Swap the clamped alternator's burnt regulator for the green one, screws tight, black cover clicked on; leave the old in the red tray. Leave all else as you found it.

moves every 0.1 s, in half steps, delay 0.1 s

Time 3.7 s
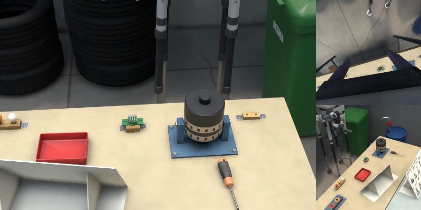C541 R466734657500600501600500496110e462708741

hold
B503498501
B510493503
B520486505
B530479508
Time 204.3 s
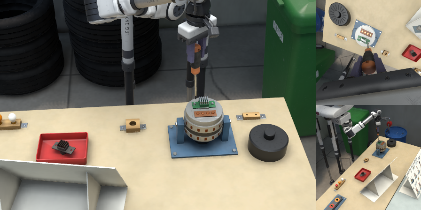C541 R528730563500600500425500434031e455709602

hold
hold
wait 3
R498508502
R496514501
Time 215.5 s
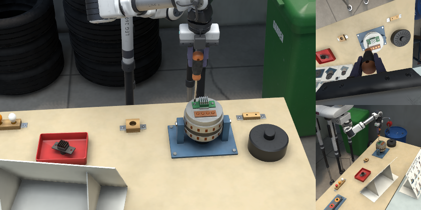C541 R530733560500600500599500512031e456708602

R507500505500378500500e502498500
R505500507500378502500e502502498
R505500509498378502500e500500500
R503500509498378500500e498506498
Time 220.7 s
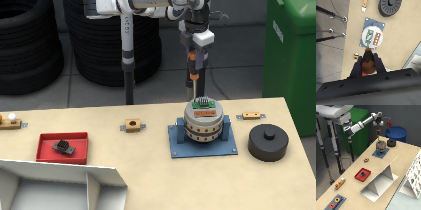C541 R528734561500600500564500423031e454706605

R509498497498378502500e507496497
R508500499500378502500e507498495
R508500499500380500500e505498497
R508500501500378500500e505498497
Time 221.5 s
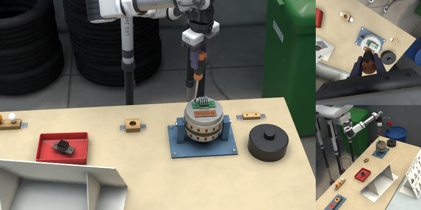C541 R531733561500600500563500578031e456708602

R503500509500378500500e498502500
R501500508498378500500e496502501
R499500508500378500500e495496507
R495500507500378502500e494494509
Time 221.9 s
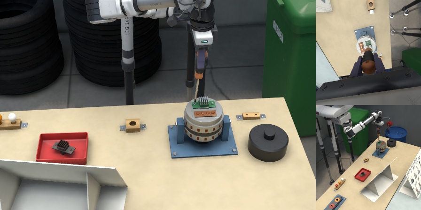C541 R531734563500600500480500598031e456708601

R495498507500378502500e493502505
R493498505498378500500e493502505
R493500505500380500500e493502505
R491500503500380502500e493502505
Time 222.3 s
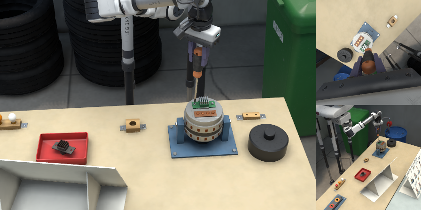C541 R530733564500600500412500547031e455708603

R494500501500386502500e494492509
R496506499500426500500e492490511
R498512500
R500512500
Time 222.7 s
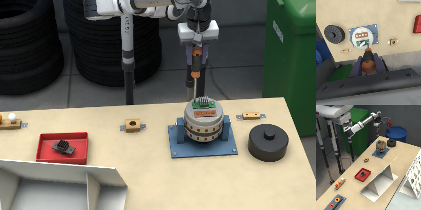C541 R529734564500600500401500484031e453707604

R500506500500504500500
R502502500500526500500
R504502501500554500500e500478514
R506502499500584500500
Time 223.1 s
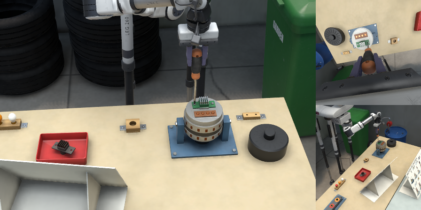C541 R529735564500600500400500496031e453707605

R508504499500604500500
R509504497500614498500e507478509
R507504495500616498500e506492501
R505502493502616498500e505502493
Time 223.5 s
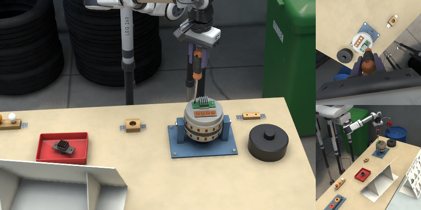C541 R531735564500600499424500565031e454700608

R505502493502616498500e505504493
R503504492500614498500e504498499
R501504492500614498500e503502496
R499504492500616498500e501510492
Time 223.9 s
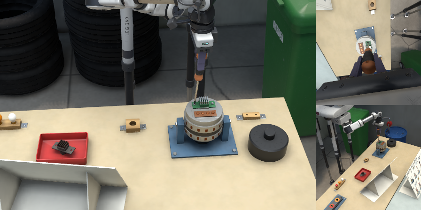C541 R531735563500600499498500600031e455700607

R499504492500616498500e501504496
R497504493500616498500e501504496
R497504493500616498500e498500502
R495504495500616498500e498502502
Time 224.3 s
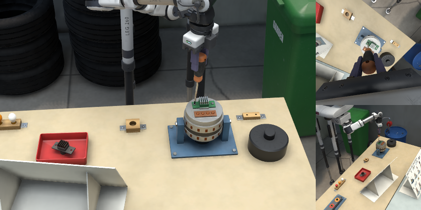C541 R531735561499600499573501568031e455700607

R495504495500614498500e496506501
R492504497500614498500e493502505
R492504499500616498500e493504503
R494504501500616498500e493500507
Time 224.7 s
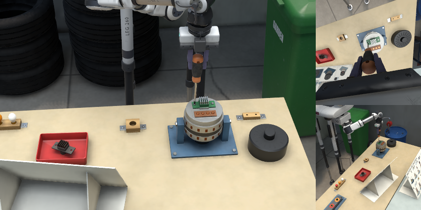C541 R529735560500600500600500492031e455700607

R493504503500616498500e493502505
R495504505500616498500e491504505
R495504505500616498500e493498507
R497504506500614498500e496488514
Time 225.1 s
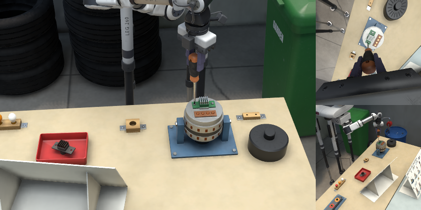C541 R528735561500600500560500420031e454700609

R499504506500608500500e496488514
R499504504500570500500
hold
hold
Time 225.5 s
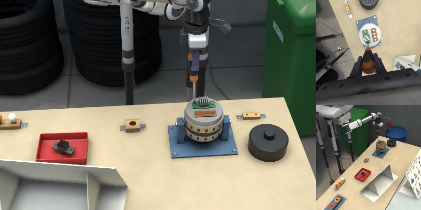C541 R527735562500600500503500400031e453698611

hold
R500494500
R500486500500492500500
R500486498500450500500
R503494494500406500500
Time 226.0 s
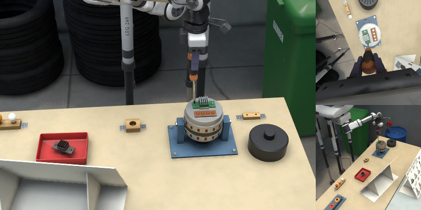C541 R527734562500600500504500400031e453697611

R504500490500382500500
R506500491500378500500e508546465
R507500495498378502500e507518483
R507498497498380502500e507504491
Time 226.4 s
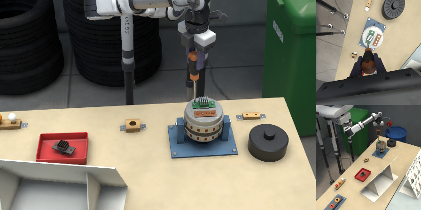C541 R528734561500600500572500431031e454707603

R508500499500380502500e507500495
R508500499500378500500e507498497
R508500501500378500500e505502495
R508500503500378502500e505498497
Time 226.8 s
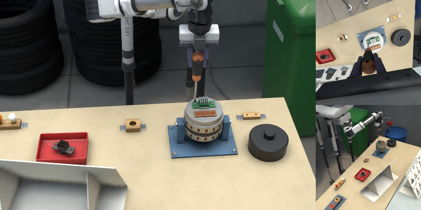C541 R530734560500600500599500512031e455708602

R507500505500378502500e503502496
R507500507500378502500e502500498
R505500509500378500500e499494504
R503500509500378500500e498500502
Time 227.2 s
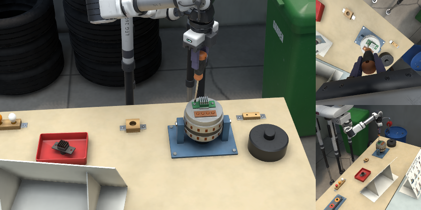C541 R531734561500600500554500584031e456708601

R499500508500380500500e495500503
R499500508500380502500e496504501
R497500508500378502500e496502501
R495500507500378500500e493498507
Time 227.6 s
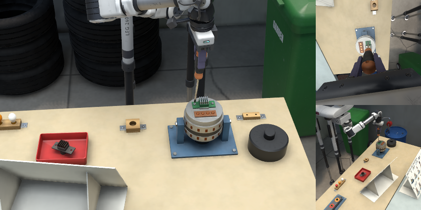C541 R531734563500600500470500595031e456708602

R493500507500378500500e492494511
R493500505498378500500e493500507
R493498503498378500500e493498507
R492500501500386502500e496508499
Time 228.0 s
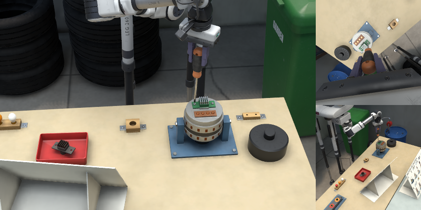C541 R530734564500600500407500537031e454708603

R494506499500428502500e496508499
R498512500500472500500e495502503
R500510500e495496505
R500504500500504500500e497496504
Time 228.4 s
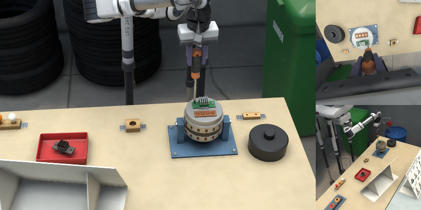C541 R529735564500600500401500483031e453709604

R502502500500526500500e499488508
R504502501500554500500
R506504499500584500500e503462521
R509504497500604500500
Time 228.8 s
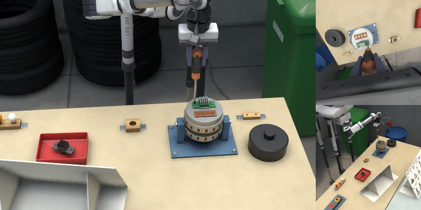C541 R529735564500600500400500502031e453706605

R509504497500614498500e508472513
R507504495500616498500e506496499
R505504493502616498500e507498497
R506504491502616498500e505502493
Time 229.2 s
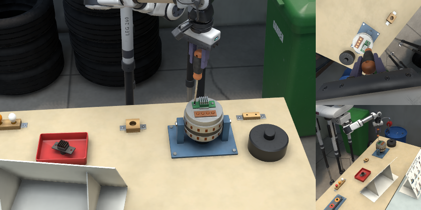C541 R531735564500600499431500573031e454700608

R503504492500616498500e504508490
R501504492500616498500e501504496
R499504492500616498500e501506496
R499504492500616498500e500500498
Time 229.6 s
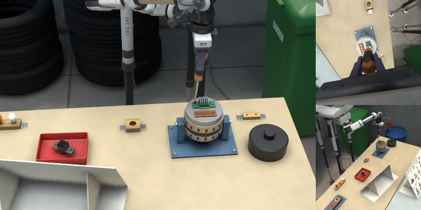C541 R531735562500600500508500600031e455700607

R497504491500616498500e500502498
R495504493500616498500e498504500
R495504495500616498500e497500504
R494504497500616498500e496504501
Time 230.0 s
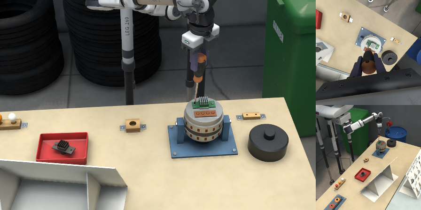C541 R530736561500600500580500561031e455700607

R494504499500616498500e495500503
R492504499500614498500e493502505
R494504501500616498500e493504503
R493504503500616498500e491508503
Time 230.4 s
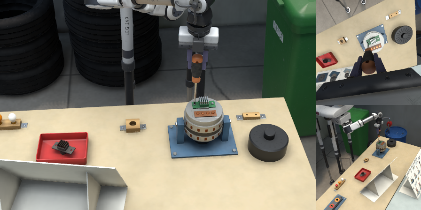C541 R529736560500600500598500482031e455699608

R493504505500616498500e491508503
R495504505500616498500e493500507
R497504506500616500500e495500505
R499504508500608500500e495496507
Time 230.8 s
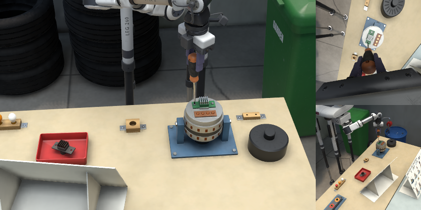C541 R527736561500600500552500415031e453700609

R499504504500570500500e497496506
hold
hold
hold
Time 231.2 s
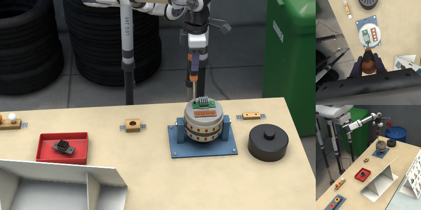C541 R527736562500600500503500400031e453699610

R500494500
R500486500500492500500
R500486498500450500500
R501494494500406500500e501540470
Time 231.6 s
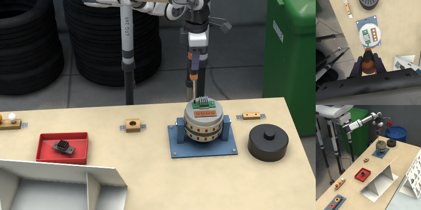C541 R527734562499600500508500400031e453699610

R504500490500384500500
R506500491500380500500e507540469
R507500495500378502500e509518483
R507498497498378502500e507500495
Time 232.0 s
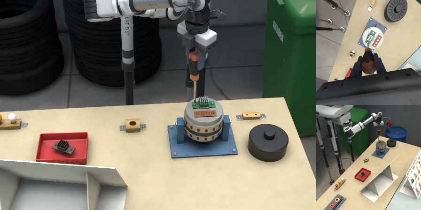C541 R528734561500600500579500439031e454708603

R508500499500378500500e507502493
R508500499500378500500e505498497
R508500501500378502500e505502495
R508500503500380502500e504496499
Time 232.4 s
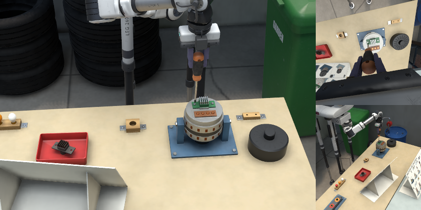C541 R530734560500600500597500523031e455708602

R507500505500380500500e502500498
R505500505500378500500e500502498
R505500507500378500500e500496502
R503500509500378502500e500498502
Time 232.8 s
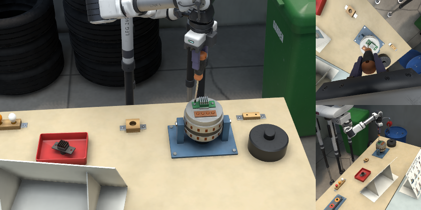C541 R531734561500600500545500589031e456708601

R500500510498378502500e497500504
R498500510500378500500e495500503
R497500508500378500500e493502503
R495500507500378500500e493500505
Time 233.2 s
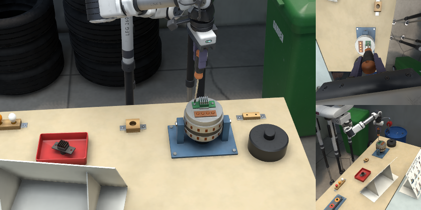C541 R531734563500600500459500591031e456708602

R493500505500378502500e493496509
R493498505500378502500e495502503
R493498503500378500500e493502505
R492502501500386500500e493502505
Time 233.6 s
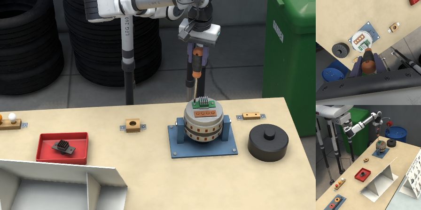C541 R530734564500600500404500526031e454708603

R494508501500428500500e493494509
R498512500500472500500e494492509
R500508500e496490510
R500504500500504500500
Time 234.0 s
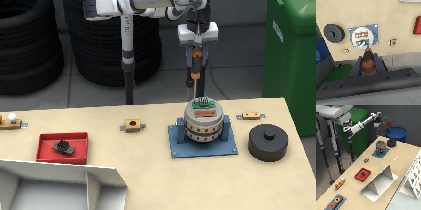C541 R529736564500600500401500483031e453707604

R502502500500528500500
R504502501500554500500
R506504499500580500500
R508504499500596500500
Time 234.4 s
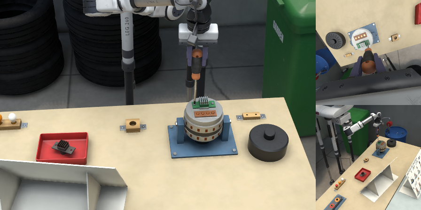C541 R529736564500600500400500510031e453705606

R509504497500602498500e507480507
R507504495500604498500e506488503
R505504493502604498500e505502495
R505504493500604498500e505502495
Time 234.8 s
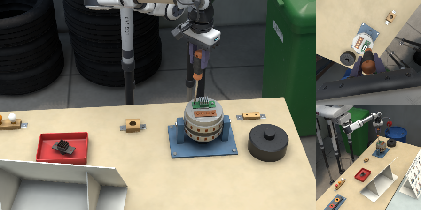C541 R531736564499600499433500574031e454700608

R503504492500604498500e503506494
R503504492500606498500e501508492
R501504492500606498500e501502496
R499504492500604498500e500500498
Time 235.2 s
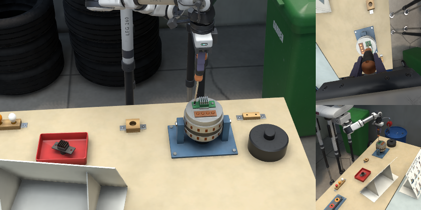C541 R531736562499600500502500600031e455701607

R497504493500604498500e500498502
R497504493500598498500e499510496
R499504496500564498500e499516492
hold
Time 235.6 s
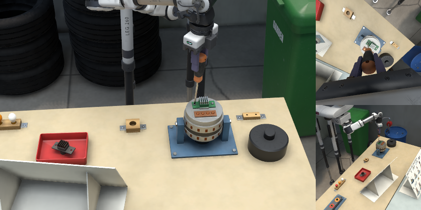C541 R531736561500600500567501574031e455700607

hold
hold
R498504498500544498500
R495504495500588498500e497494506
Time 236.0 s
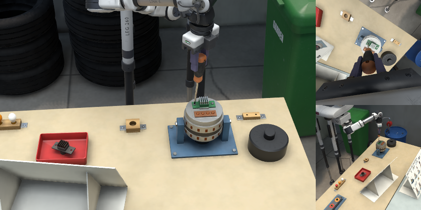C541 R531736561499600500572501570031e455701606

R495504495500606498500e495496505
R494504497500608498500e495502503
R492504499500610498500e493506503
R492504501500612498500e493502505
